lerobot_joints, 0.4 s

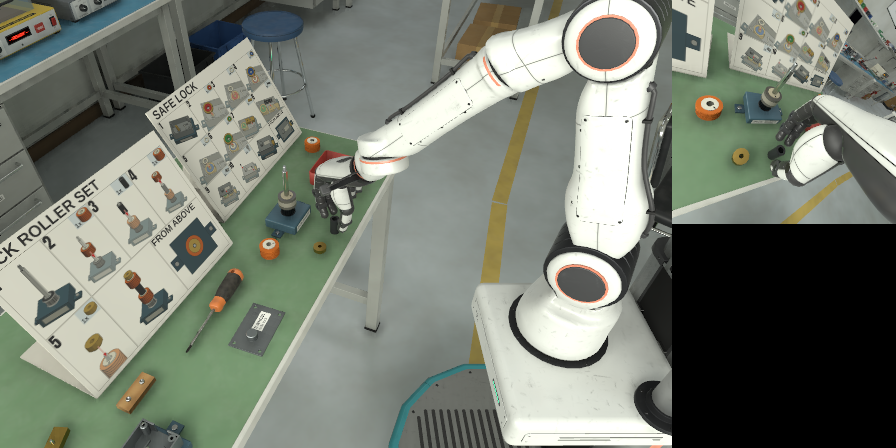R joints 34 8 132 -76 19 88, 461 -319 866, 1 0 -100, 49 -87 1, 38, tips 21 37 177, 33 96 178, 9 96 178, -14 57 90, -31 56 81. Torso joints 482. Camera 463 539 1654, 0 -73 -69, -100 0 0
{"j1.pos": 34.0, "j2.pos": 7.8, "j3.pos": 132.4, "j4.pos": -76.2, "j5.pos": 18.9, "j6.pos": 87.6, "grip.pos": 28, "thumb_x.pos": 20.6, "thumb_y.pos": 36.9, "thumb_z.pos": 176.8, "index_x.pos": 33.5, "index_y.pos": 95.8, "index_z.pos": 178.4, "middle_x.pos": 8.8, "middle_y.pos": 96.3, "middle_z.pos": 177.7, "ring_x.pos": -14.1, "ring_y.pos": 57.5, "ring_z.pos": 89.8, "little_x.pos": -30.9, "little_y.pos": 55.8, "little_z.pos": 80.5, "t1.pos": 481.7}

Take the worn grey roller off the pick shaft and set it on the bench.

{"j1.pos": 37.5, "j2.pos": 5.2, "j3.pos": 126.5, "j4.pos": -43.6, "j5.pos": 18.7, "j6.pos": 46.8, "grip.pos": 34, "thumb_x.pos": 21.3, "thumb_y.pos": 30.9, "thumb_z.pos": 176.8, "index_x.pos": 33.4, "index_y.pos": 101.9, "index_z.pos": 178.4, "middle_x.pos": 8.8, "middle_y.pos": 101.3, "middle_z.pos": 177.7, "ring_x.pos": -14.1, "ring_y.pos": 57.5, "ring_z.pos": 92.7, "little_x.pos": -29.7, "little_y.pos": 55.7, "little_z.pos": 84.8, "t1.pos": 481.6}
